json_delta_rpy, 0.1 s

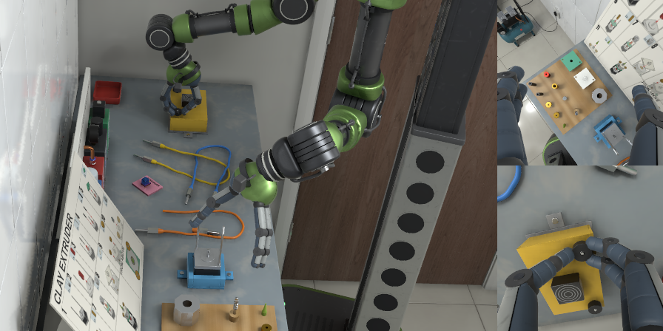R 532 -115 63, 4 2 -100, 98 18 5, 12, tips 0 -15 143, 12 15 146, -12 13 145. L 249 583 284, 23 51 -83, 91 -42 0, 126, tips 0 75 145, 12 -74 147, -12 -74 147. Base. Camera 91 1661 1281, 10 -79 -60, -97 -21 12

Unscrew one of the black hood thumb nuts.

{"right": {"position": {"x": 0.3, "y": -0.6, "z": 0.1}, "rotation": {"roll": 0.0, "pitch": -0.1, "yaw": 11.6}, "grip": 0.00}}
